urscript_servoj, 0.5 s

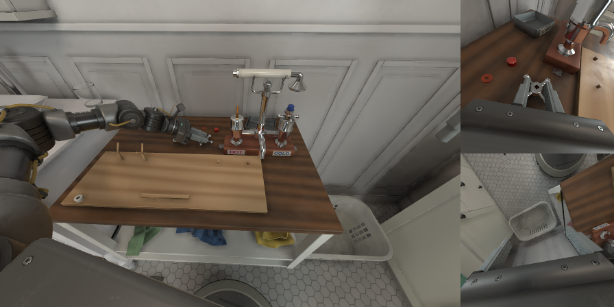R joints -27 147 43 96 -84 48 134, 472 -360 272, 0 0 -100, 0 100 0, 110. L joints 90 60 -103 95 -22 22 -106, 621 279 24, 40 -75 -53, -88 -47 0, 28. Torso joints 577. Base. Head 16 44. Camera 129 23 456, 69 20 -70, 28 -96 0
servoj([-0.4663, 2.5608, 0.7568, 1.6776, -1.4592, 0.8380, 2.3368]) # right
rq_move(0) # right
servoj([1.5682, 1.0543, -1.8055, 1.6570, -0.3823, 0.3908, -1.8565]) # left
rq_move(189) # left
set_torso([0.577])
set_base([0.000, 0.000, 0.0000])
set_head([0.2786, 0.7711])

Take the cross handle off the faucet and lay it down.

servoj([1.5691, 1.0560, -1.8057, 1.6566, -0.3846, 0.3923, -1.8563]) # left
rq_move(154) # left
